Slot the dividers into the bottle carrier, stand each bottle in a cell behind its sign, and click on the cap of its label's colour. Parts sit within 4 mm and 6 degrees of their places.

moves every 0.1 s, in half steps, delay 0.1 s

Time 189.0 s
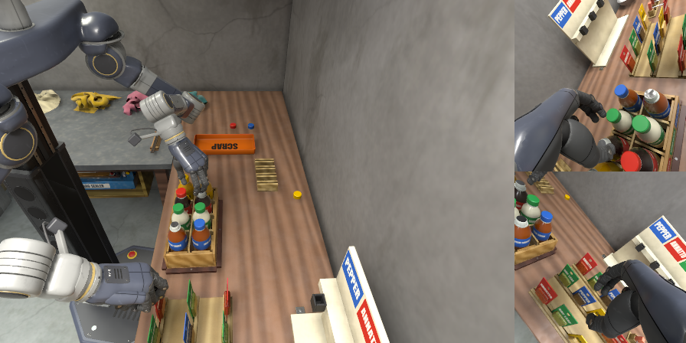C541 R447645323500600500591500541037t515521625i523573625m506573626r490540566l479539560e351617310 L458653414500600500421500561043t515482625i524424625m506424625r490459566l479461559e444639498

L525524603500486500500e418518584
L525526603502486500500e413512577
L525524603502486500500e409506568
L525524603500486500500e408498562
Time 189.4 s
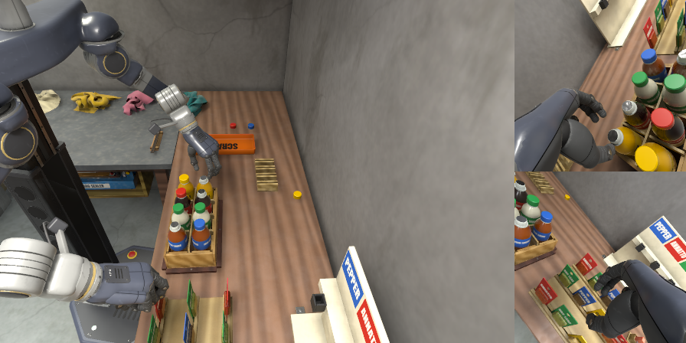C541 R447645323500600500591500541037t515521625i523573625m506573626r490540566l479539560e351617310 L464659437500600500415500553043t515482624i524424625m506424625r490459566l479461559e426643517

L527526603500486500500e411492555
L528528605502484500500e417486546
L526526605502484500500
L525526603500486500500
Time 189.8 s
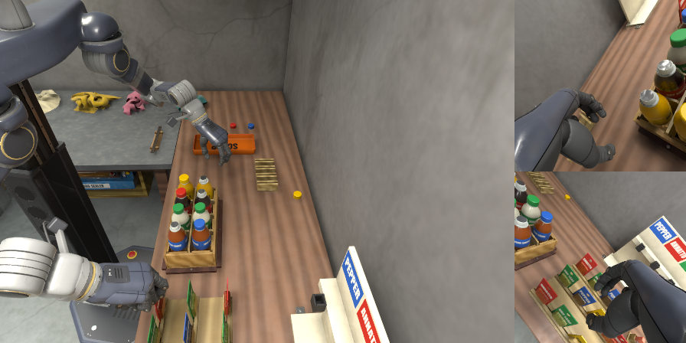C541 R447645323500600500591500541037t515521625i523573625m506573626r490540566l479539560e351617310 L471664459500600500410500543043t515482624i524424625m506424625r490459566l479461559e406641529

L525526603500486500500
L525524601500486500500
L525524601500486500500
L527526603500484500500
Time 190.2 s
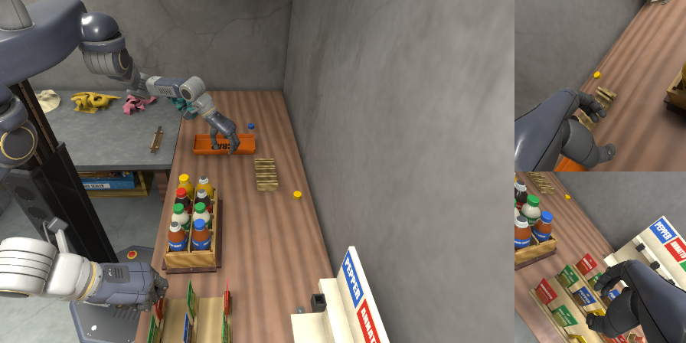C541 R447645323500600500591500541037t515521625i523573625m506573626r490540566l479539560e351617310 L477670481500600500406500533043t515482624i524424625m506424625r490459566l479461559e391638534

L525526603500484500500
L525526601500486500500
L525524601502486500500e490484512
L525524601502486500500e496484513
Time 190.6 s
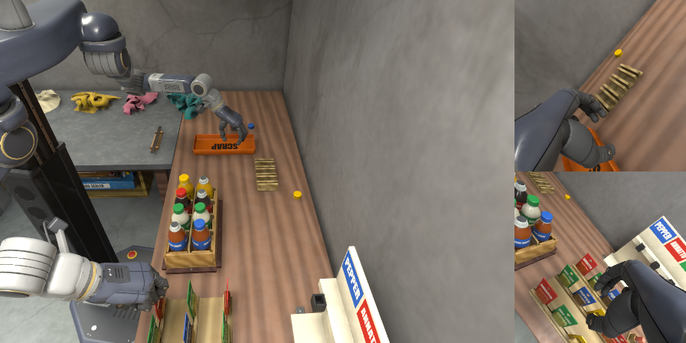C541 R447645323500600500591500541037t515521625i523573625m506573626r490540566l479539560e351617310 L483676504500600499403500522043t515482624i524424625m506424625r490459566l479461559e385635536

L525524601500486498500e502488510
L527526599500486498500
L527526599500486500500
L525524601502486500500
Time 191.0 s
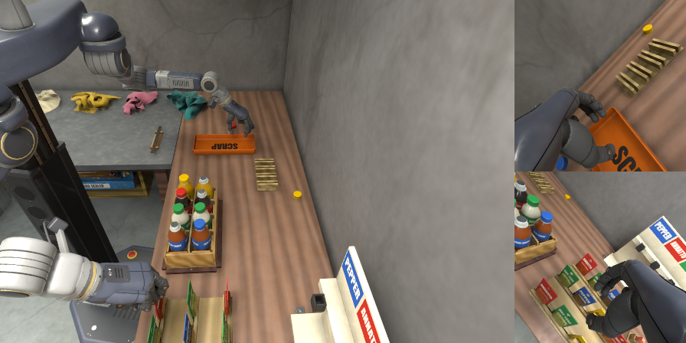C541 R447645324500600500591500541037t515521625i523573625m506573626r490540566l479539560e351617310 L489682526500600499401500512043t515482624i524424625m506424625r490459566l479461559e386632539

L525524601502486500500e526490509
L525526599500484500500e532488508
L525526599500484500500e538488507
L525526599502486498500e542490504
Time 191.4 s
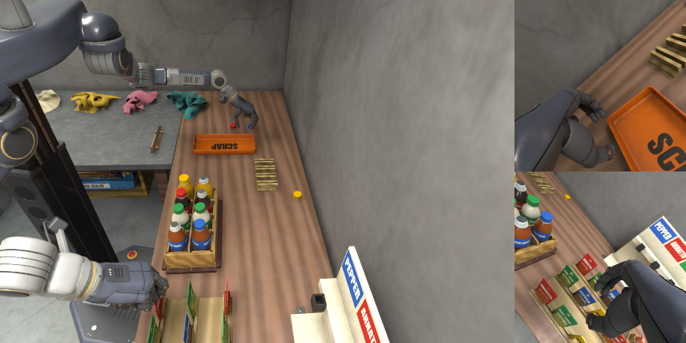C541 R447645324500600500591500541037t515521625i523573625m506573626r490540566l479539560e351617310 L495687548500600499400500500043t515482624i524424625m506424625r490459566l479461559e392630541

L522528594502486498500e547494501
L520530586502488500500e551494499
L514528563502490500500
L507522537
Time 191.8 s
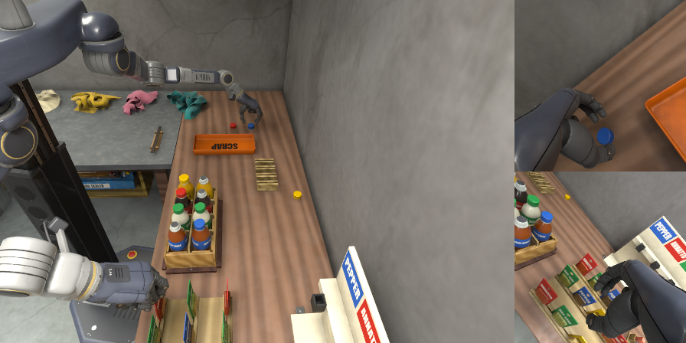C541 R447645324500600500591500541037t515521625i523573625m506573626r490540566l479539560e351617310 L501694568500600499400500491043t515482624i524424625m506424625r490459566l479461559e402628541

L503510516
L498502502500498500500
hold
hold
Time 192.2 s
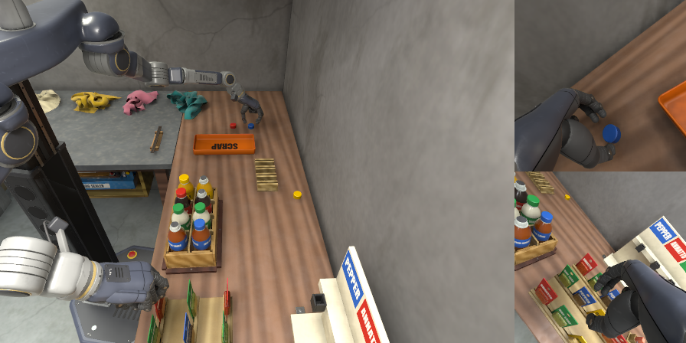C541 R447645324500600500591500541037t515521625i523573625m506573626r490540566l479539560e351617310 L501696571500600499401500489043t515482624i524424625m506424625r490459566l479461559e406628540

hold
hold
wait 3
L500512498
L500526500t500495500i499505500m500504500
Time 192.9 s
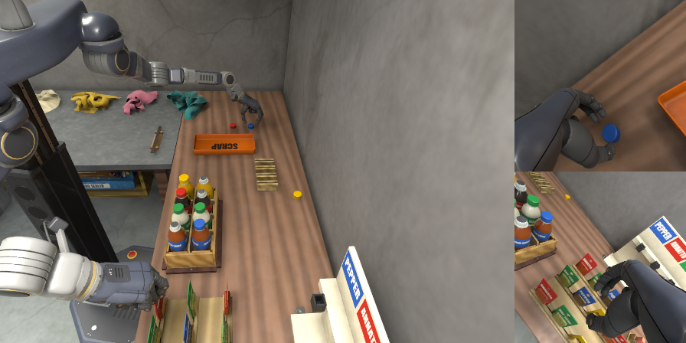C541 R447645324500600500591500541037t515521625i523573625m506573626r490540566l479539560e351617310 L501697571500600500401500489043t515482624i524424625m506424625r490459566l479461559e406628540

L498530500t500494500
L498524500t500494500i500505500m500504500
L498512498502500500500t500495500i500505500m500504500
Lt500496500i500505500m500504500
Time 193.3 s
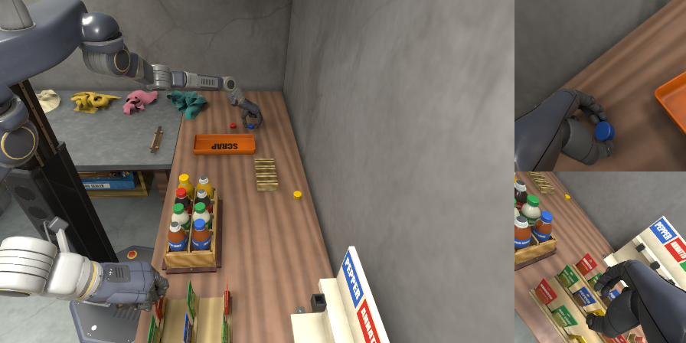C541 R447645324500600500591500541037t515521625i523573625m506573626r490540566l479539560e351617310 L502702571500600499401500489033t515477625i524430625m506429625r490459566l479461559e408630538

Lt500495500i500505500m500504501
L498504500t500495500i500505500m500504501
Lt500499500i500501500m500505500
Lt500497499i500502499m500501499
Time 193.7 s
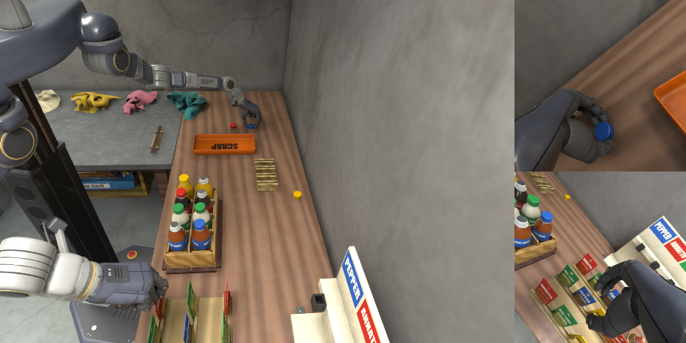C541 R447645323500600500591500541037t515521625i523573625m506573626r490540566l479539560e351617310 L501702571500600500401500489026t515475625i524435626m506433626r490459566l479461559e408630538

L498504500t500491498i500504499m500503499
Lt501485496i499506498m500505498r500500497l500500497
L498500500t501482495i499508498m500507497
L497488494r500500497
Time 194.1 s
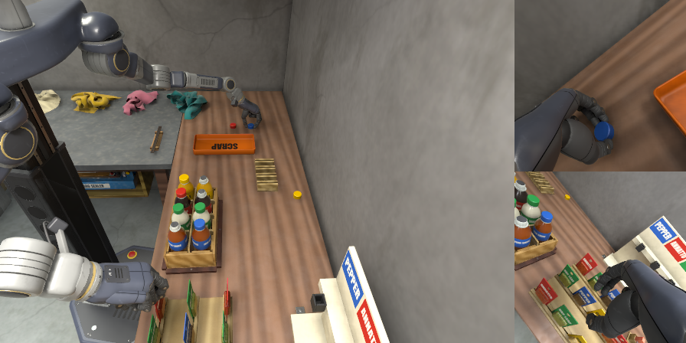C541 R447645323500600500591500541037t515521625i523573625m506573626r490540566l479539560e351617310 L501702571500600500401500489024t515474624i524435625m506434625r490459564l479461558e408630538

L493474483500502498500r500500497l501500498
L486462456500506498500t502485496l501499498e457494512
L476458427500508500500r500500497l500499498
L473458409500510500500
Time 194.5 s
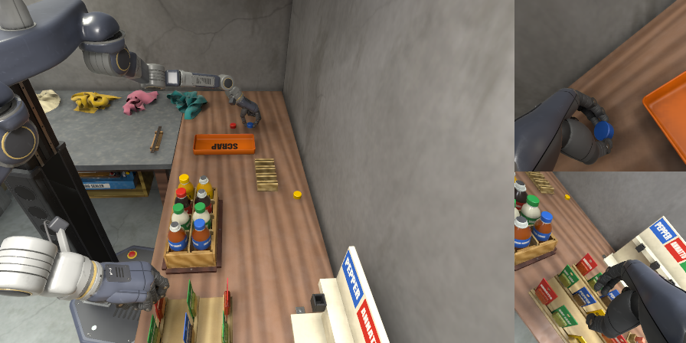C541 R447645324500600500591500541037t515521625i523573625m506573626r490540566l479539560e351617310 L500697564500600500400500492023t515473624i524435625m506434625r490459561l479460555e403630540

L471464402498510500500r500500497l500500498
L471466398498512500500e457508496
L471468398500512500500r499499498l500499498e462506495
L471468400500510500500e470508491
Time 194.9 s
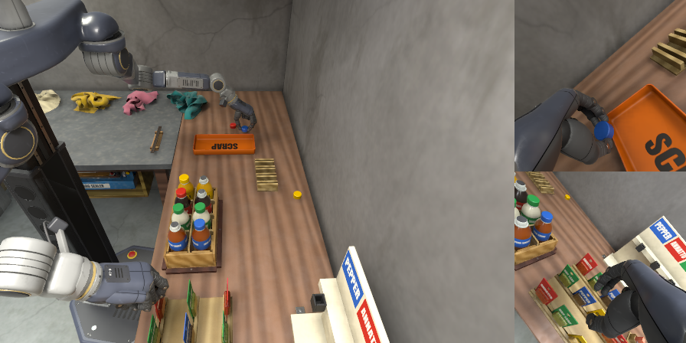C541 R447645324500600500591500541037t515521625i523573625m506573626r490540566l479539560e351617310 L493689542500600500400500500023t515473624i524435625m506434625r491459558l479460553e391632539

L471468400498510500500e476510490
L471468400498512500500i498508498r500499499l500499499e484510491
L471468398498512502500e490510490
L471468400500510502500e496510491
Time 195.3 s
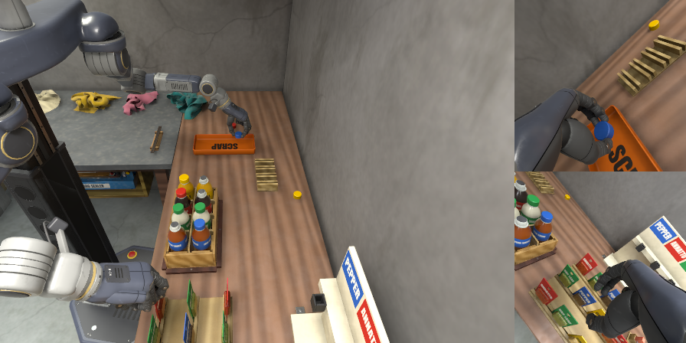C541 R447645323500600500591500541037t515521625i523573625m506573626r490540566l479539560e351617310 L487682520501600500400501508023t515473624i524435625m506434625r490458556l478458551e384634537

L471470400500510500500e500512490
L471470400498512500500
L471468400498512500500
L471468400500510500500
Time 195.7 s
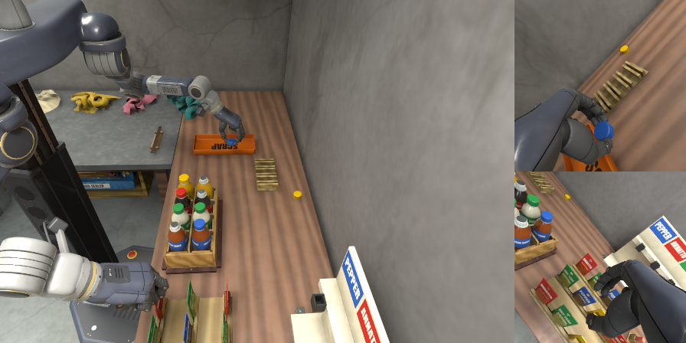C541 R447645323500600500591500541037t515521625i523573625m506573626r490540566l479539560e351616310 L481675498500600500401500516023t515473624i524435626m506434625r490458556l478458551e384637535

L471468400500510500500
L471468402500510500500
L469470400500512500500
L469470400498512500500e565516480
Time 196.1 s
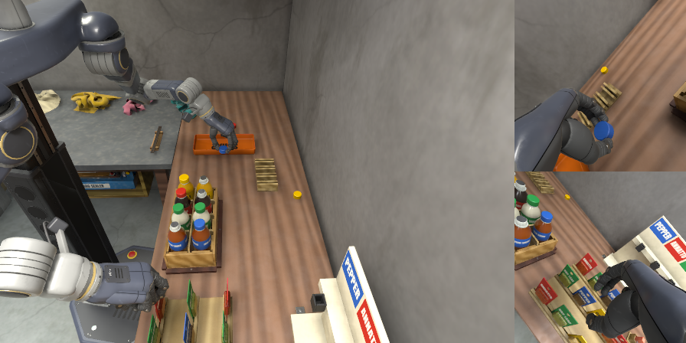C541 R447645323500600500591500541037t515521625i523573625m506573626r490540566l479539560e351616310 L475668475501600501403501523023t515473624i524435626m506434625r490458556l478458551e391641531

L471470402498510502500e576516474
L471468402500510500500
L471468400500510500500
L471468400500510500500
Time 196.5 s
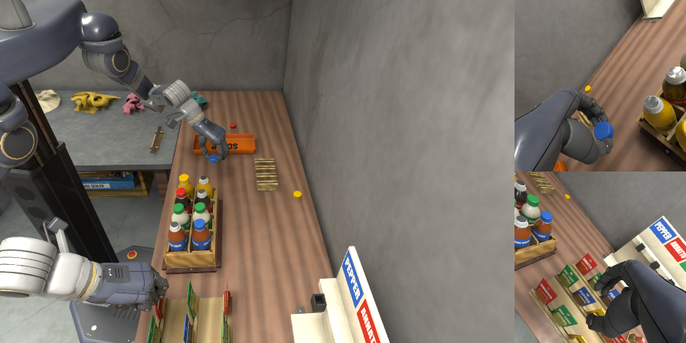C541 R447645323500600500591500541037t515521625i523573625m506573626r490540566l479539560e351616310 L468661453500600500405500531023t515473624i524435626m506434625r490458556l478458551e407645524

L469468400500512500500e598502435
L469470400498512500500e599490429
L471470400498512500500e594484417
L469468400500512500500e589478408
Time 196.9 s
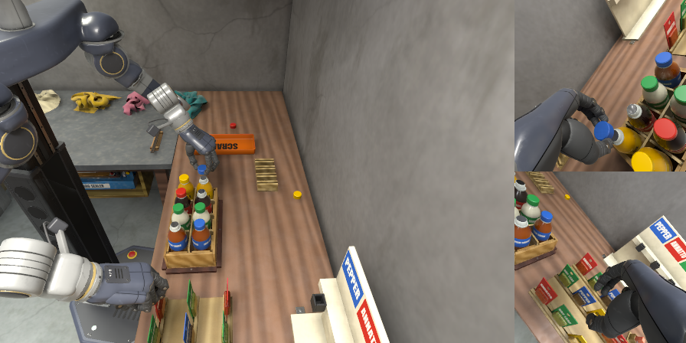C541 R447645323500600500591500541037t515521625i523573625m506573626r490540566l479539560e351617310 L462654431500600500408500538023t515473624i524435626m506434625r490458556l478458551e428646510

L469468398500512500500e579470402
L469470398498512500500e566466398
L467474398498512498500e550466399
L467486398500510498500e535470404
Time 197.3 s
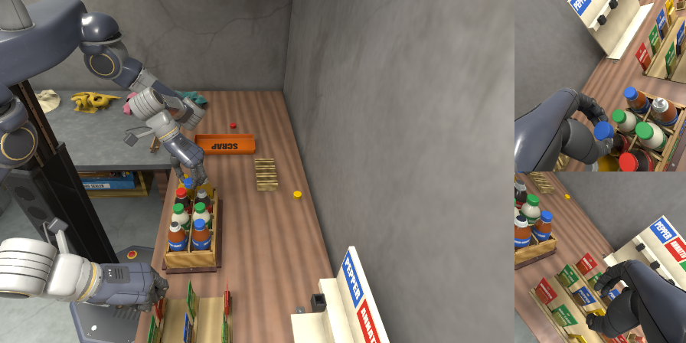C541 R447645323500600500591500541037t515521625i523573625m506573626r490540566l479539560e351617310 L456648409500600500411500546023t515473624i524435626m506434625r490458556l478458551e445640488

L470504402500510500500
L475534419498510500500
L481558442498510500500
L489558472498508500500
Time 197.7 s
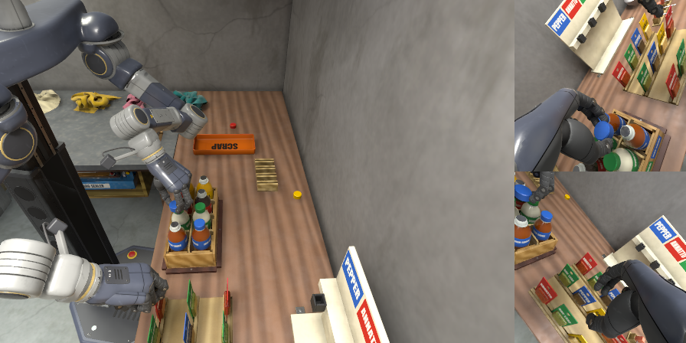C541 R447645323500600500591500541037t515521625i523573625m506573626r490540566l479539560e351616310 L450652388500600501415499552023t515473624i524435626m506434625r490458556l478458551e449635470

L495544493498506498500
L498522502
Lt503485497r500499499
hold
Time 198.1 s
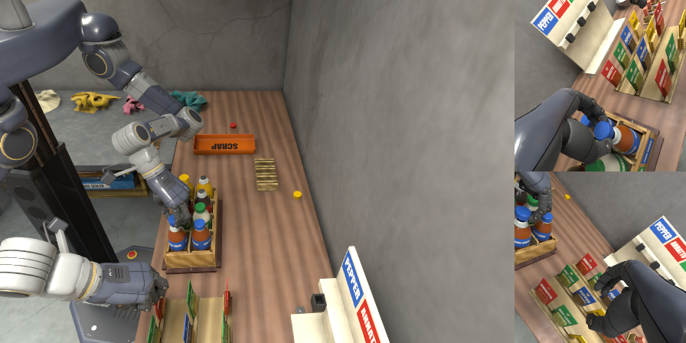C541 R447645323500600500591500541037t515521625i523573625m506573626r490540566l479539560e351616310 L449660386500600500417500555023t515473624i524435626m506434625r490458556l478458551e446639471

L498500500
Lt501489497i499507498m500504499
L497504505496500503500
L497510505494500503500e497506515
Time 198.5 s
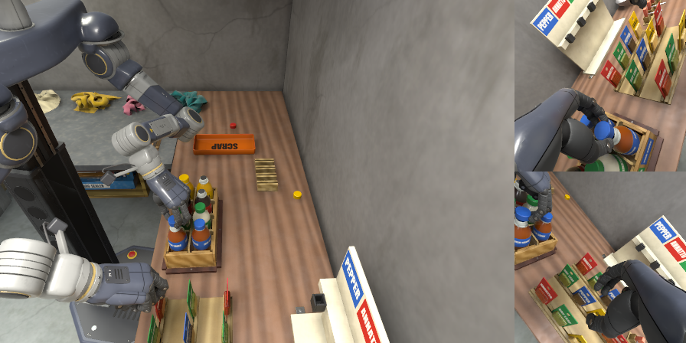C541 R447645323500600500591500541037t515521625i523573625m506573626r490540566l479539560e351617310 L449660386500600500417500555024t516473625i524435626m506434625r490457556l478458551e446639471

L497516505494500501500
L497520505496500501500t501492498i499505499m500504499
L498520502t500497500i500502500m500501500
L498520502t500501500i500499500m500499500
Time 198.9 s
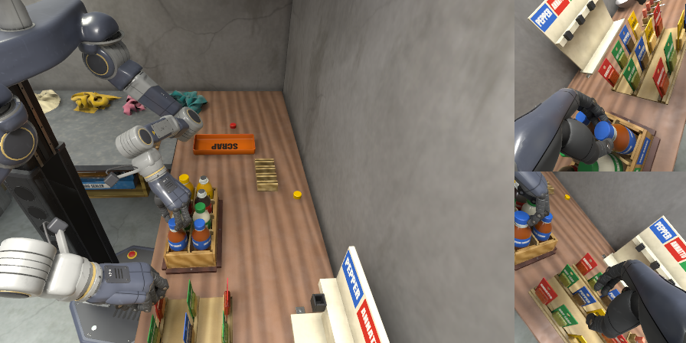C541 R447645323500600500591500541037t515521625i523573625m506573626r490540566l479539560e351617310 L449664386499600496417501555024t516474624i524435626m506434625r490457556l478458551e444641474

L498512502t500502500i500498500m500498500
Lt500503500i500496500m500496500
L498498502t500504500i500496500m500495500
L500492502t500504500i500494500m500495500r500502504l501502503
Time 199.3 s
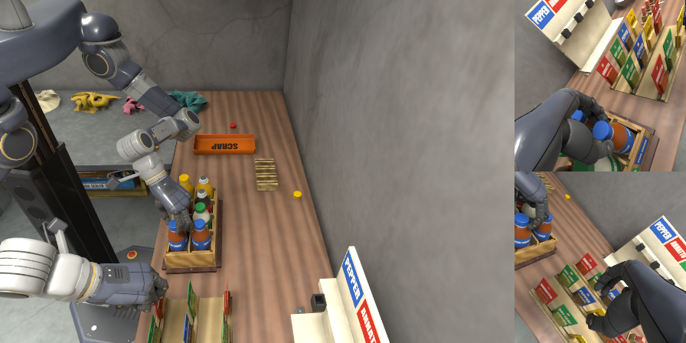C541 R447645323500600500591500541037t515521625i523573625m506573626r490540566l479539560e351617310 L449666386499600496417501555031t516477625i524432626m506431625r490457556l478458551e443643475

L498484502m500497500r500501503l500501503
L498478502r500502506l500501504
L502476500r500501504l500501502
L506478497l500501502
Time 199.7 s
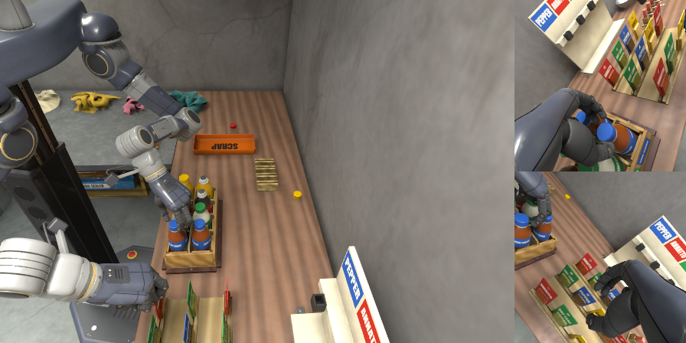C541 R447645323500600500591500541037t515521625i523573625m506573626r490540566l479539560e351617310 L449663386499600496417501555038t516480625i524427626m507427625r490460561l478459555e444642474

L515486491504500499500t499500500r500500502l501502503
L524494485506500499500r500500502
L522500486504500497500r500500502l501501502
L517506491502500498500r500500502l500500502
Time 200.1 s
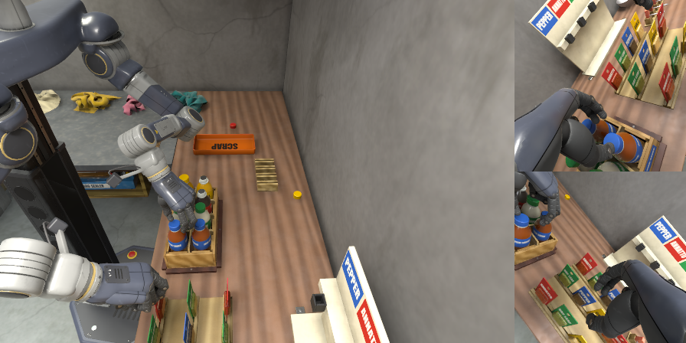C541 R447645323500600500591500541037t515521625i523573625m506573626r490540566l479539560e351617310 L453660383499600499417500555038t515480625i524427626m507427625r490460564l479462558e447639471

L507512497r500500502e504494499
L500516502l500499501
L499524504t501498500
L499528504502500500500
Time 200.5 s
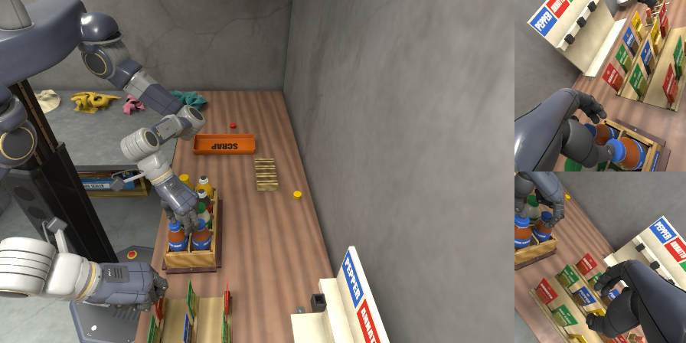C541 R447645323500600500591500541037t515521625i523573625m506573626r490540566l479539560e351616310 L455661382500600499417500555040t514481624i524427626m507427625r490460566l479461560e448637470

L498528502
L498528502t501498500
Lt501497500
hold
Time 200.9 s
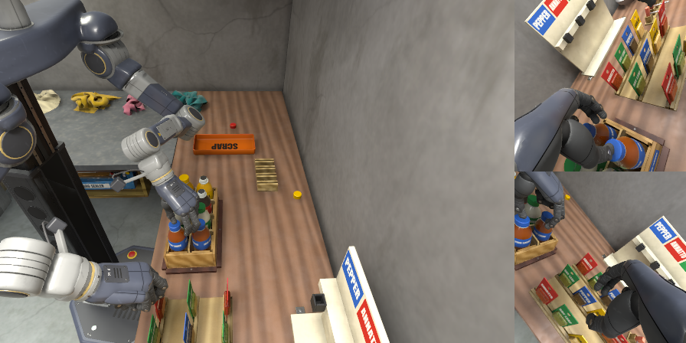C541 R447645323500600500591500541037t515521625i523573625m506573626r490540566l479539560e351617310 L455662382498600500417499555039t514481624i524427626m507427625r490460566l479461560e448637470

L499524504
L499510504t502496501
L499490504
L500454510
L500422524497498496500t500502500i500498500m500497500
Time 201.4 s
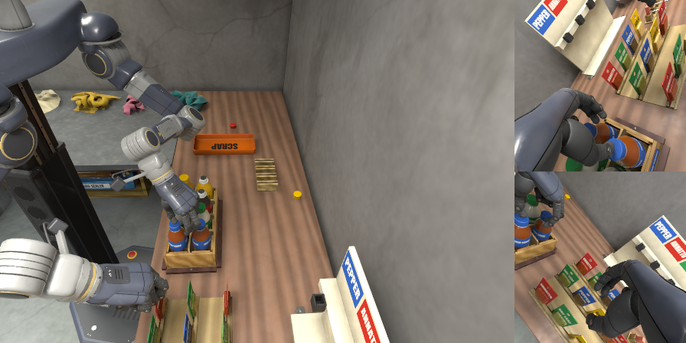C541 R447645323500600500591500541037t515521625i523573625m506573626r490540566l479539560e351617310 L455660382499600501417498555036t516478625i524427626m507427625r490460566l479461560e448637469

L503426558t499504500e519480523
L506450588500498498500t499504500m500498500e511494557
L511482604500496500500e490516579
L512508608e469530593
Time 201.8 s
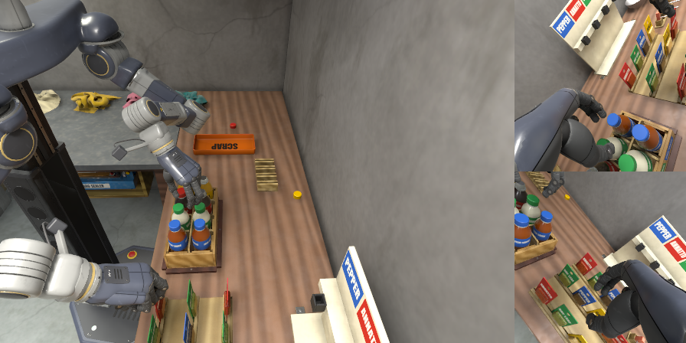C541 R447645323500600500591500541037t515521625i523573625m506573626r490540566l479539560e351617310 L457647396500600500416501554042t515481625i524425626m507424625r490460566l479461560e451634475

L512522608502498500500t500501500e450538601
L512528606502498500500e434538602
L512530606500496500500e419536601
L512530606e406530595
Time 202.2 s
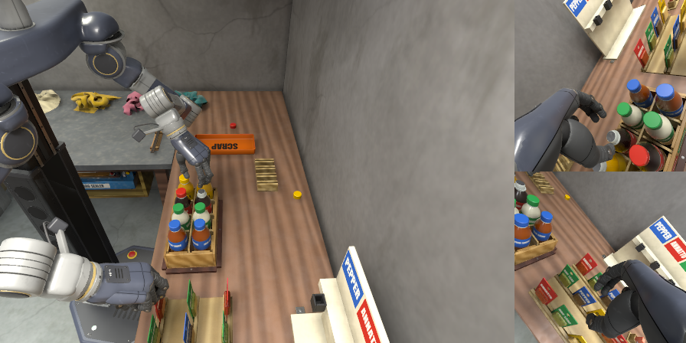C541 R447645323500600500591500541037t515521625i523573625m506573626r490540566l479539560e351616310 L460652419500600500415500552043t515482625i524425626m507424625r490460566l479461560e440642497

L511530604e398522584
L511528602502496500500e394512575
L511528602e392502567
L511528604500496500500e394490563
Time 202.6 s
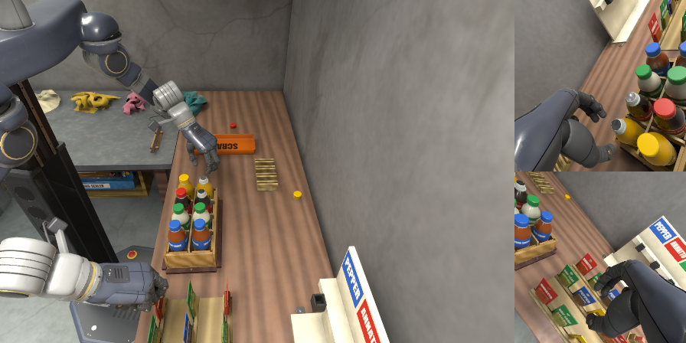C541 R447645323500600500591500541037t515521625i523573625m506573626r490540566l479539560e351616310 L463658441501600500414501550043t515482625i524425626m507424625r490460566l479461560e418647516

L512530606e397478558
L512530608500496502500
L512530608
L512530608500496500500
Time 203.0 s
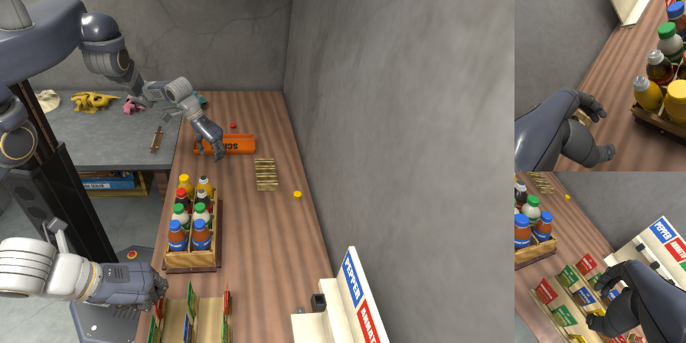C541 R447645323500600500591500541037t515521625i523573625m506573626r490540566l479539560e351617310 L465665464500600500413500549043t515482625i524425626m507424625r490460566l479461560e395643529

L512530606e435440547
L512530606e457410565
L512532606502496500500e471396564
L512530606e482394554
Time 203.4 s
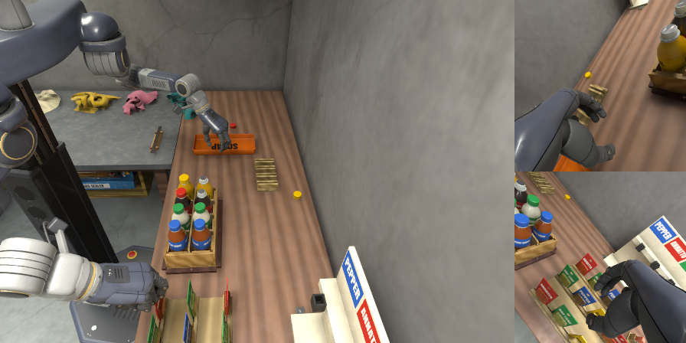C541 R447645323500600500591500541037t515521625i523573625m506573626r490540566l479539560e351617310 L468672487500600500412500547043t515482625i524425626m507424625r490460566l479461560e381629540

L511528604e494394546
L511530604498498500500e507400537
L511530604498496500500e513422524
L514528605500496498500e501470508
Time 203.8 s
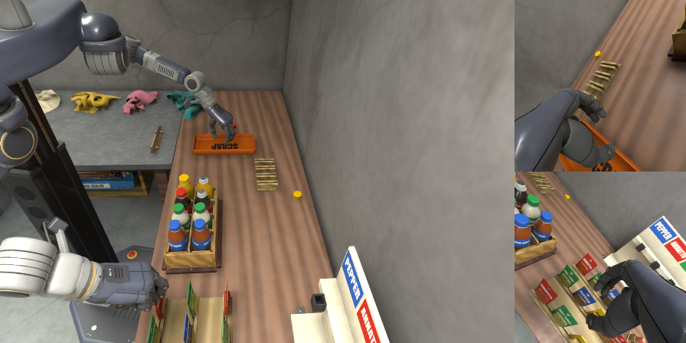C541 R447645323500600500591500541037t515521625i523573625m506573626r490540566l479539560e351617310 L471679510499600500411499545043t515482625i524425626m507424625r490460566l479461560e380607550

L513528603500496498500e493516495
L509530602e494536491
L509528602502498500500e502538489
L511528602502498500500e515538491
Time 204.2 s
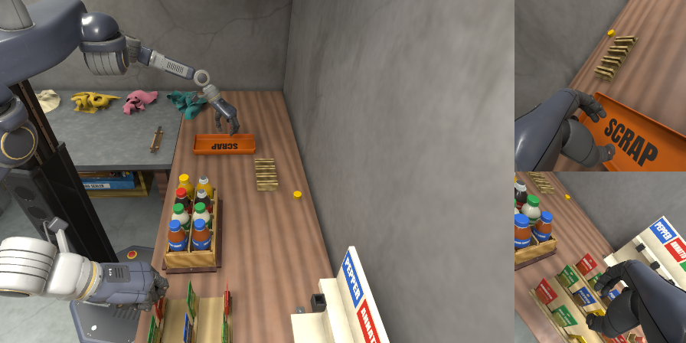C541 R447645324500600500591500541037t515521625i523573625m506573626r490540566l479539560e351617310 L474685534500600499410500543043t515482625i524425626m507424625r490460566l479461560e380606550

L513530601500498500500e527534493
L511530604500498500500e535532493
L510528600502498500500e541532492
L509528594
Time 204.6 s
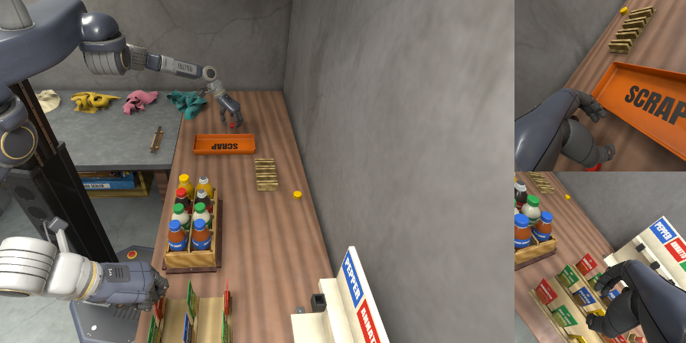C541 R447645324500600500591500541037t515521625i523573625m506573626r490540566l479539560e351617310 L478692556500600499409500541043t515482625i524425626m507424625r490460566l479461560e385614548

L506522574502498500500
L503514550
L501506526502498500500
hold
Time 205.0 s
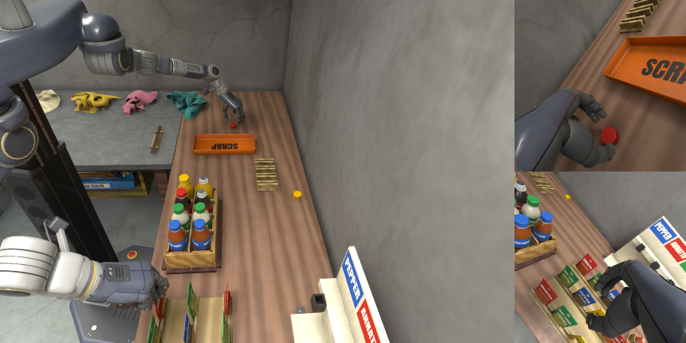C541 R447645324500600500591500541037t515521625i523573625m506573626r490540566l479539560e351617310 L479696570500600500409500541043t515482625i524425626m507424625r490460566l479461560e395619547

hold
hold
L498512502
L498526502t500495500i500506500m500505500
